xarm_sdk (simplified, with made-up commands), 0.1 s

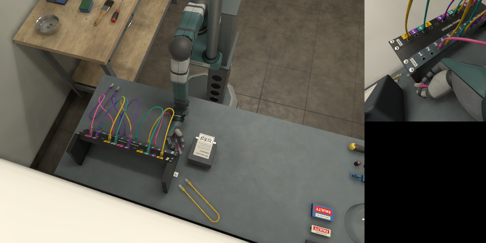R -23 617 850, -64 68 -35, 73 68 -1, 10, tips 15 30 125, 15 65 126, 6 44 75. Base. Camera -209 936 2090, 16 -34 -93, -95 -30 -5
arm.set_servo_cartesian([-22.5, 617.1, 850.0, -177.7, -69.3, 130.8])
arm.set_gripper_position(86)
arm.move_thumb(15.5, 29.8, 124.7)
arm.move_index(15.2, 65.4, 125.5)
arm.move_middle(6.2, 43.7, 75.2)
base.move(0.0, 0.0, 0.0)

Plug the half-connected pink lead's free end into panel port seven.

arm.set_servo_cartesian([-22.7, 617.9, 846.9, -177.4, -69.3, 130.6])
arm.set_gripper_position(33)
arm.move_thumb(15.0, 34.7, 124.7)
arm.move_index(15.3, 59.8, 125.5)
arm.move_middle(6.2, 43.8, 74.8)
